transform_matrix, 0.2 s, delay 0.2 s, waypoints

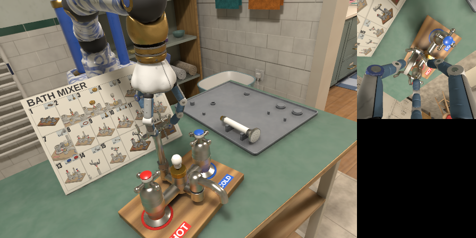R 662 -57 227, -9 -4 -100, 97 21 -10, 52, tips 0 -34 146, 29 17 147, -29 17 146. Base. Camera 1070 -242 498, -74 43 -52, 56 81 -13
matrix: -0.213 0.973 -0.090 0.662 0.977 0.210 -0.042 -0.057 -0.022 -0.097 -0.995 0.227; gripper: 0.052; thumb: 0.000 -0.034 0.146; index: 0.029 0.017 0.147; middle: -0.029 0.017 0.146
base: 0.000 0.000 0.000

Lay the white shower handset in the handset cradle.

matrix: -0.212 0.976 -0.055 0.666 0.977 0.209 -0.047 -0.056 -0.035 -0.064 -0.997 0.254; thumb: 0.000 -0.035 0.146; index: 0.029 0.016 0.147; middle: -0.029 0.016 0.146
